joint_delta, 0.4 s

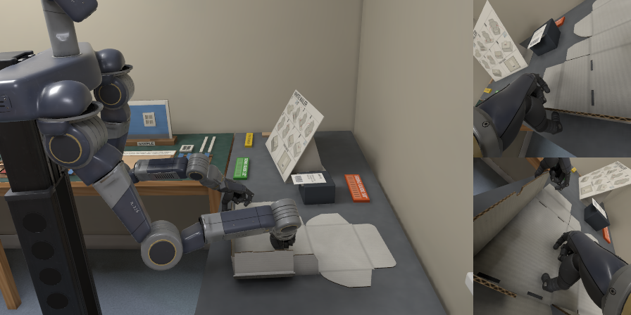R joints 9 33 -20 58 47 -80 -79, 517 -76 10, 1 1 -100, 10 99 1, 41, tips 15 9 117, 15 86 118, 6 43 74, -10 40 66, -21 39 60. L joints -4 -6 -14 103 -33 -68 50, 427 176 24, 7 4 -100, -88 -47 -8, 30, tips 16 -16 107, 16 -78 108, 6 -43 74, -10 -40 66, -22 -39 60. Torso joints 601. Base. Camera 353 -1031 749, 6 91 -40, 100 -9 -5

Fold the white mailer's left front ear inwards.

R495504503454515517464495t489507501i501505501m500500500r500500500l500500500 L521555541447669603234499t500500500i500500500m500500500r500500500l501500500 T499 B500500500
